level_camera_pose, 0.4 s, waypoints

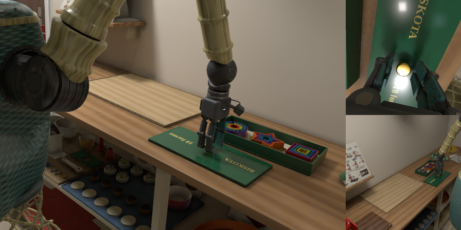R 164 487 1020, -1 100 0, -66 0 -75, 46. Base. Camera 533, 3 37 93, 100 -9 0
R541622505499600500434500425046 B500500500

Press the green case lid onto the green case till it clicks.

R541626505500600500434500425046
